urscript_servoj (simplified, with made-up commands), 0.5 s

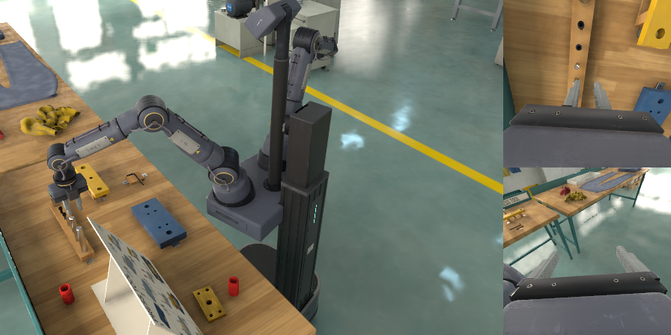R joints 68 -2 -15 94 54 99 60, 272 -492 292, 78 45 -43, 50 -86 0, 110. L joints 38 27 -20 68 3 69 111, 371 622 102, 7 -4 -100, -22 -98 2, 26. Torso joints 483. Base. Camera -773 1174 1087, 48 -66 -58, -80 -60 2
right: servoj([1.1833, -0.0344, -0.2569, 1.6389, 0.9507, 1.7243, 1.0541])
right: rq_move(0)
left: servoj([0.6565, 0.4750, -0.3576, 1.1892, 0.0465, 1.2030, 1.9431])
left: rq_move(195)
set_torso([0.483])
set_base([0.000, 0.000, 0.0000])

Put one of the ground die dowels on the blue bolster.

left: servoj([0.6824, 0.5642, -0.3851, 1.0797, 0.0192, 1.2358, 1.9442])
set_base([0.000, 0.000, -0.0001])
